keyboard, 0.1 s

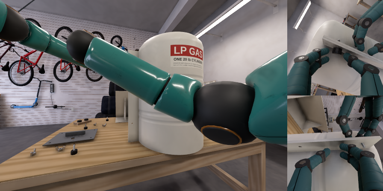R -52 -113 442, 35 -2 94, -1 -100 -1, 21, tips 0 -20 146, 12 18 146, -12 19 147. L -64 -181 495, 98 -1 -21, -7 93 -36, 33, tips 0 29 146, 12 -22 147, -12 -22 146. Base. Head 16 0. Camera 846, 0 0 100, 100 0 0

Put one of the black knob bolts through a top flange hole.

R> a1 s4 z13 L> a3 w1 x1 thumb 0 -1 0
